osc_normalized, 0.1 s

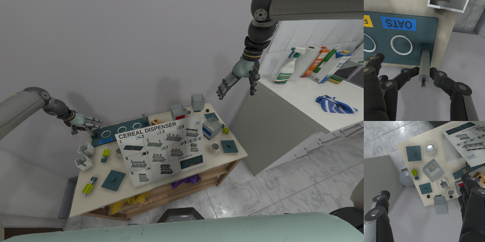R 571 -273 390, 0 0 -100, 0 100 0, 126, tips 0 -75 145, 23 74 147, 0 74 147, -23 74 147. L 640 559 110, 25 4 -97, -28 96 -3, 13, tips 0 16 145, 23 -78 145, 0 -14 147, -23 -78 145. Base. Head -3 48. Camera 134 -3 708, 66 -4 -75, -6 -100 0

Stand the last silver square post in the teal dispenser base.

[0.000, 0.000, 0.000, 0.000, 0.000, 0.000, -1.00, 0.000, 0.000, 0.000, 0.000, 0.000, 0.000, 0.000, 0.000, 0.000, 0.000, 0.000, 0.000, 0.000, 0.000, 0.000, 0.000, 0.000, 0.000, 0.74, 0.000, 0.006, 0.001, 0.000, 0.000, 0.000, 0.000, -0.011, 0.003, 0.000, 0.000, 0.000, 0.000, 0.000, 0.000, 0.000, 0.000]
